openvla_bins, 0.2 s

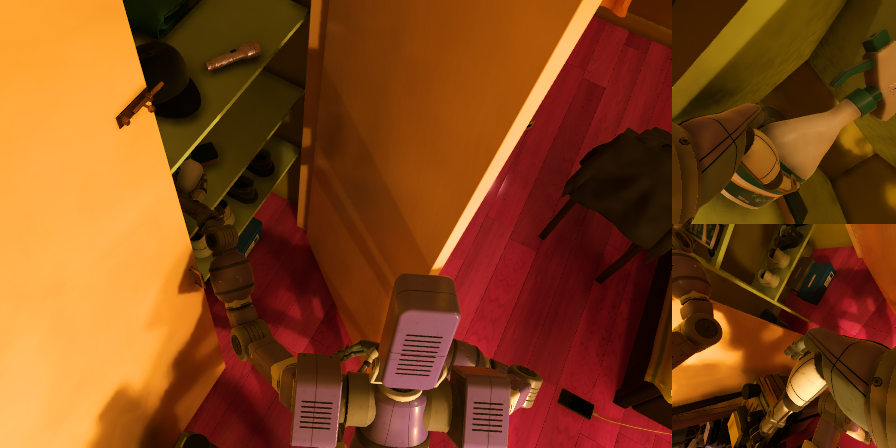R 31 409 1675, -81 56 -19, -45 -38 81, 96, tips 15 -12 123, 21 106 124, 4 106 125, -13 107 122. L -423 -134 1692, -3 -83 55, 100 2 9, 57, tips 13 -9 125, 20 -86 128, 4 -76 126, -13 -80 122. Camera 2366, 9 -48 -87

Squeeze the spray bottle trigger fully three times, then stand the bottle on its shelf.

128 128 128 128 128 128 255 128 128 128 128 128 128 128 128 128 128 128 128 128 128 128 128 128 127 112 128 128 128 128 128 128 127 129 127 128 127 128
